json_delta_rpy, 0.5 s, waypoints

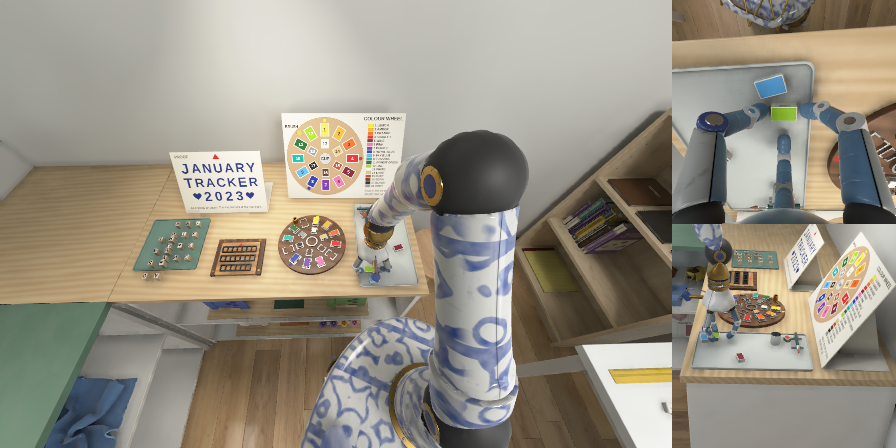R 360 213 23, -1 0 -100, 16 99 0, 42, tips 0 -29 147, 25 15 147, -26 15 147. Base. Camera 6 179 745, 52 22 -82, 39 -92 0

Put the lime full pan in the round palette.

{"arm": {"position": {"x": 0.0, "y": 0.3, "z": -0.2}, "rotation": {"roll": 0.0, "pitch": -0.1, "yaw": 0.0}, "grip": 0.22, "thumb": {"thumb_x": 0.0, "thumb_y": 5.0, "thumb_z": 0.0}, "index": {"index_x": -5.0, "index_y": -3.0, "index_z": 0.0}, "middle": {"middle_x": 5.0, "middle_y": -3.0, "middle_z": 0.0}}, "base": {"forward": 0.1, "left": 0.3, "turn_left": 0.0}}
